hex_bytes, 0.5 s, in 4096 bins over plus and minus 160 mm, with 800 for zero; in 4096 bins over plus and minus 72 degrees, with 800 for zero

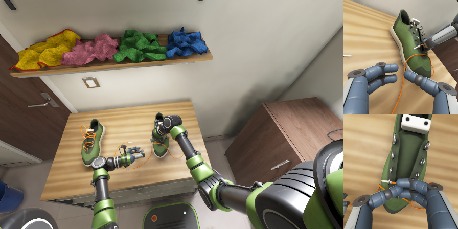R -71 817 417, -4 98 21, 93 -4 37, 0, tips 0 -4 128, 12 1 131, -12 1 130. L -184 832 351, 55 50 67, 83 -41 -37, 10, tips 0 14 130, 12 -13 131, -12 -13 131. Base. Camera 1785, 0 80 60, 100 0 0

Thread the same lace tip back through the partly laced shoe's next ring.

80C7CE81177B7C87F3FFF8008127EF8007F27ED800800800800800800800800800EB4800800800800800800800800800800800800
